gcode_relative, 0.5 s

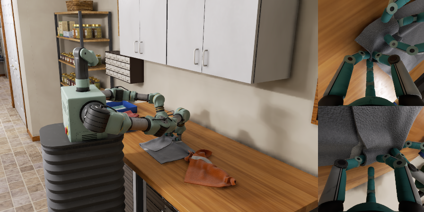R 634 200 35, 14 58 -80, 3 81 59, 29, tips 0 -23 147, 20 11 147, -19 11 147. L 589 272 33, 6 -41 -91, 13 -90 41, 6, tips 0 10 146, 8 -5 146, -10 -9 146. Base. Camera -193 -1433 765, 38 88 -28, 92 -39 1

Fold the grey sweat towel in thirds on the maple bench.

T1 G91 G1 X0.5 Y0.7 Z-2.7 A0.0 B0.0 C0.0 S11.7
T1 M100 (thumb) 0.0 7.4 0.0
T1 M100 (index) -6.2 -3.7 0.1
T1 M100 (middle) 6.8 -4.4 0.2
T2 G91 G1 X0.0 Y0.0 Z0.0 A0.0 B0.0 C0.0 S17.4
